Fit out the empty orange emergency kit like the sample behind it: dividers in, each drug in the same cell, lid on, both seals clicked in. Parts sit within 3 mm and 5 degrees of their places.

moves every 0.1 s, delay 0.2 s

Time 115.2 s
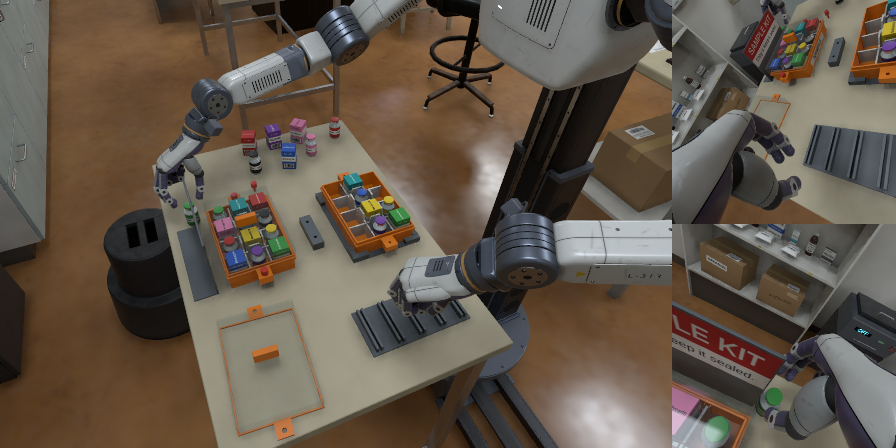C547 R418675432509597476408499461040t515519624i524574626m507574626r490540566l479539560e504614497 L534656350500600500593500463023t515472624i524434626m506434625r490459566l479461559e634586324

hold
R500505500t500505500i500494500m500494500
R500509500
R500512500t500505500i500494500m500494500
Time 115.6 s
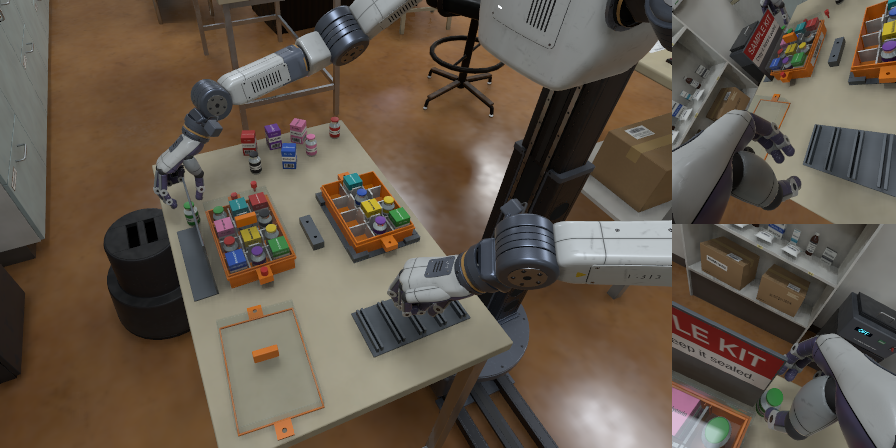C547 R418675432509597476408498461040t515519624i524574626m507574626r490540566l479539560e504614497 L534656350500600500593500463023t515472624i524434626m506434625r490459566l479461559e634586324

R500512500t500504500i500494500m500494499
R500509500t500504500i500494500m500494500
Rt500504500i500494500m500494500
Rt500505500i500494500m500495500
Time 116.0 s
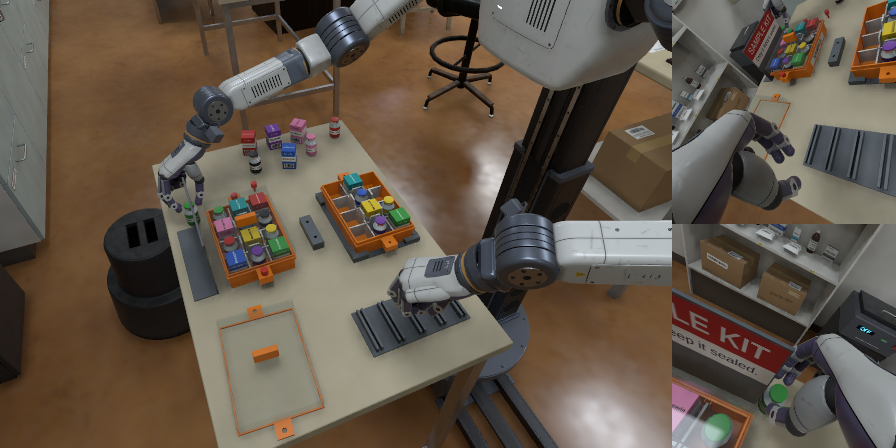C547 R418680432509597476408499461026t515525624i524566626m507566625r490540566l479539560e504613494 L534656350500600500593500463023t515472624i524434626m506434625r490459566l479461559e634586324

Rt500505500i500494500m500494500
Rt500500499i500494500m500499500
Rt500505499i499497499m499497499
Rt501511497i499496498m499496497r500501498l500500498
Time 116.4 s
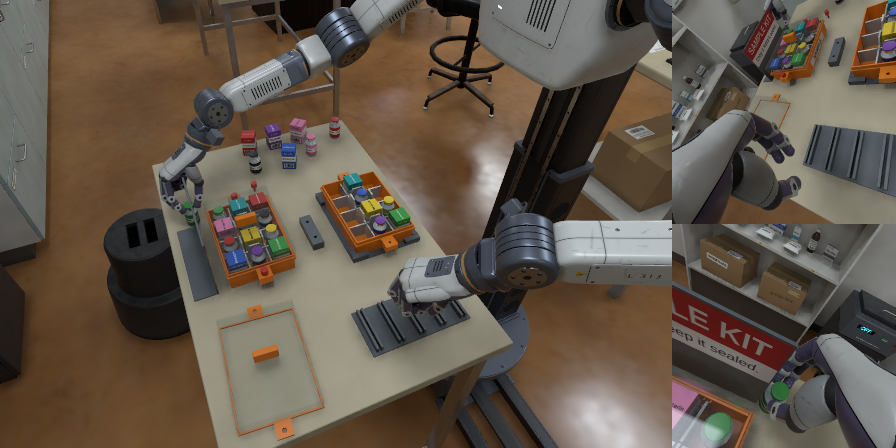C547 R418680432509597476408498461017t515528625i524560626m507561626r490540566l479539560e504613494 L534656350500600500593500463023t515472624i524434626m506434625r490459566l479461559e634586324

R500499501t502515496i499496498m499494497r500500497
R500491503t502512497i499496498m500495498l500500497
R500482506i499494498m500494498r500500497
R504473515r500500497l501500498
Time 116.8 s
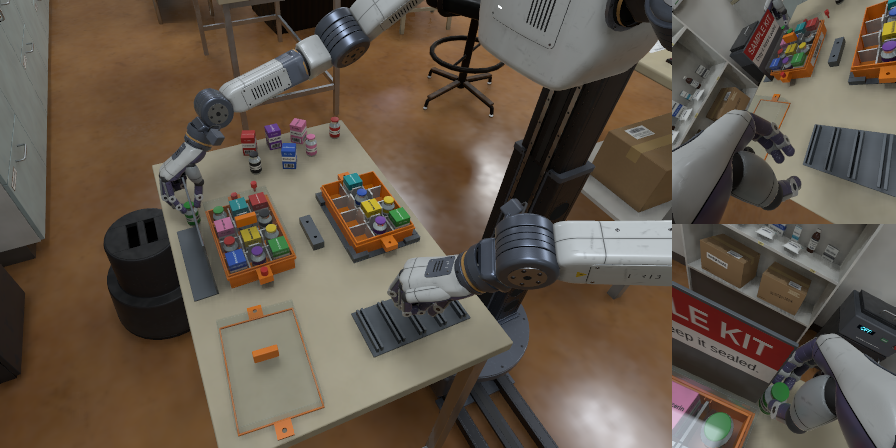C547 R418680432509597476408499461015t515530624i524560626m506560625r490540564l479540558e504614496 L534656350500600500593500463023t515472624i524434626m506434625r490459566l479461559e634586324

R513467524500499500500r500500497l501501498
R530468527e513514556
R544471523499497500500t501514497i498493498m500493497r500500497l500500498e518514558
R553479517499489499500t501515496i498492498m500492497l500500498
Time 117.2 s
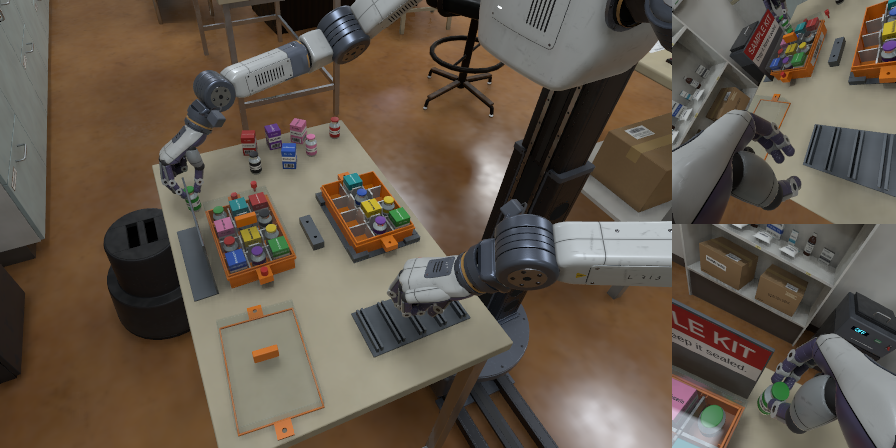C547 R421668439508597476408498460015t515529624i524559626m506560626r490540560l479540555e507618512 L534656350500600500593500463023t515472624i524434626m506434625r490459566l479461559e634586324

R553485512499479499500r500501497l500500498
R549490508500472500500i499492497l500501498
R543493505500468500500
R540495504499467500500
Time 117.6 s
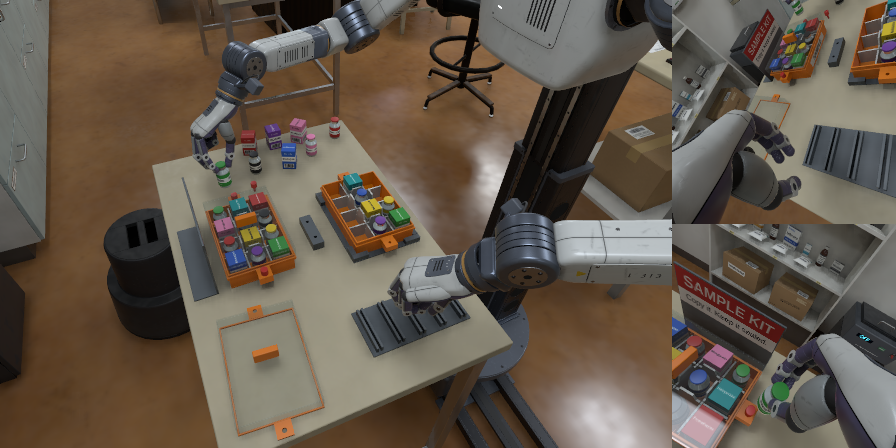C547 R442660445512597478417497444015t515530624i524559626m507560626r491540558l479540553e514620531 L535656350500600500593500463023t515472624i524434626m506434625r490459566l479461559e634586324

R540496503499467500500r499501499l500501499
R542497502499466500500
R542497501499466500500
R541498501499467500500t502515496r500502500
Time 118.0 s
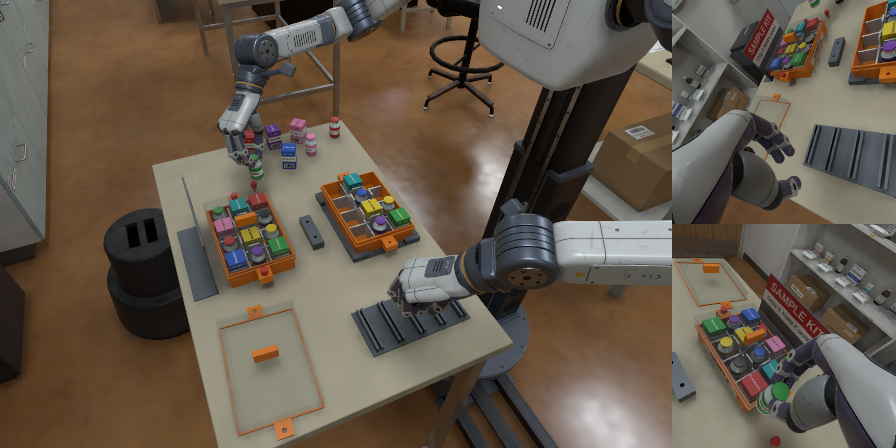C547 R459658447519597485450496413015t514530624i524559625m507560626r490541556l478542551e515617537 L534656350500600500593500463023t515472624i524434626m506434625r490459566l479461559e634586324

R541500501499467500500
R541501500499467500500
R542501499499467500500
R546503499499469500500
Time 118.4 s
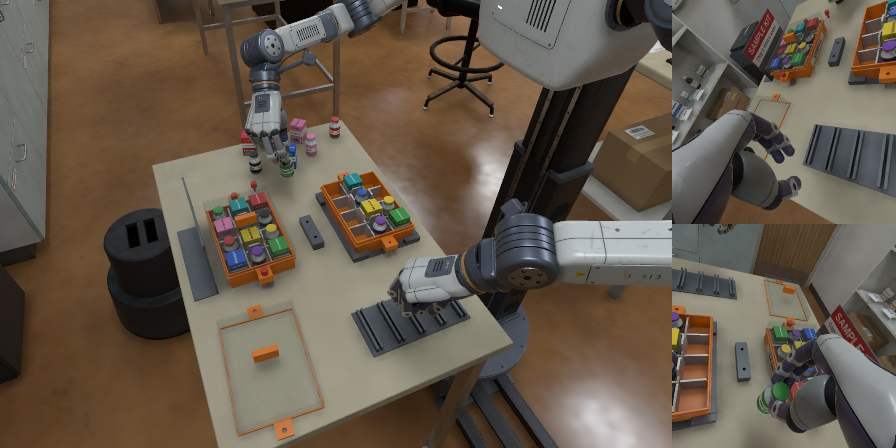C547 R477658448523597494495495400015t514530624i524559625m507560626r490543556l478542551e514617538 L534656350500600500593500463023t515472624i524434626m506434625r490459566l479461559e634586324

R548505499499473500500
R539510499500482499500
R526513499500492499500
R513511499
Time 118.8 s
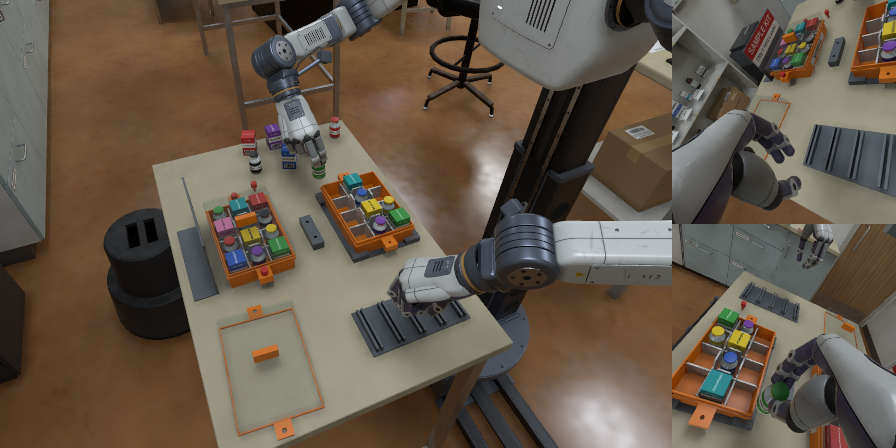C547 R495659448523597503534495406015t514530624i524559625m507560626r490543556l478542551e515619537 L534656350500600500593500463023t515472624i524434626m506434625r490459566l479461559e634586324

hold
hold
R500500500500499500500
hold
